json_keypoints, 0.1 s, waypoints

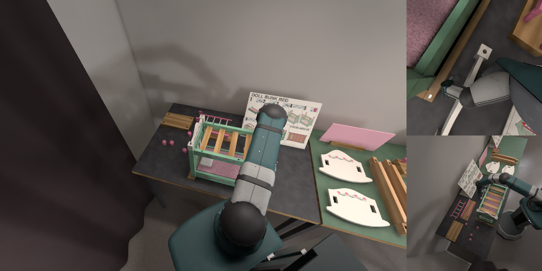R 390 -447 15, -54 -29 -79, 62 50 -61, 0, tips 62 30 95, 20 34 103, 6 35 100. Base. Camera 9 138 895, 57 -29 -77, -45 -89 0
{"arm": {"points": [454.9, -412.1, 110.1, 384.2, -452.1, 21.2, 396.7, -442.2, 9.0], "thumb": [62.3, 30.1, 95.4], "index": [19.9, 33.6, 102.9], "middle": [5.5, 35.4, 100.1]}, "base": [0.0, 0.0, 0.000]}

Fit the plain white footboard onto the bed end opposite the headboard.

{"arm": {"points": [454.7, -411.2, 105.9, 384.2, -451.9, 17.1, 397.0, -441.7, 4.7], "thumb": [59.8, 29.7, 96.9], "index": [19.2, 34.1, 102.8], "middle": [5.5, 35.3, 100.2]}, "base": [0.6, 0.0, 0.000]}
